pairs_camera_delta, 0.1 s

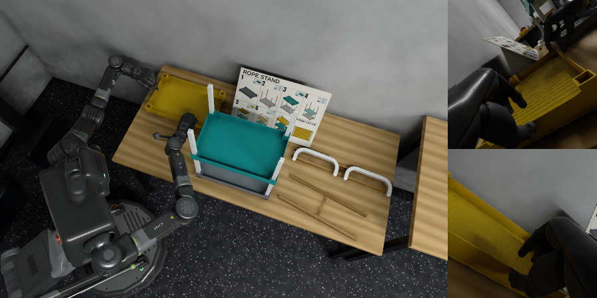R -169 -140 1584, 20 -15 97, 28 -94 -21, 13, tips 15 27 124, 15 67 125, 6 44 74, -10 40 66, -22 39 59. L -364 -315 1660, 54 52 66, -77 -2 64, 12, tips 15 -28 124, 15 -66 125, 6 -44 74, -10 -40 66, -22 -39 60. Base. Camera 1437, 0 -41 -91

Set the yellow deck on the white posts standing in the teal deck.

R: position x=+0 y=+7 z=+17 grip=-1 thumb thumb_x=+1 thumb_y=+0 thumb_z=+0 index index_x=+0 index_y=+0 index_z=+0 middle middle_x=+0 middle_y=+0 middle_z=+0 ring ring_x=+0 ring_y=+0 ring_z=+0 little little_x=+0 little_y=+0 little_z=+0 | L: position x=+0 y=+8 z=+20 rotation rx=+0.2 ry=-0.1 rz=+0.0 grip=-1 thumb thumb_x=+0 thumb_y=+0 thumb_z=+0 index index_x=+0 index_y=+0 index_z=+0 middle middle_x=+0 middle_y=+1 middle_z=-1 ring ring_x=+0 ring_y=+0 ring_z=+0 little little_x=+0 little_y=+0 little_z=+0 | base forward=+0 left=+0 turn_left=+0.0
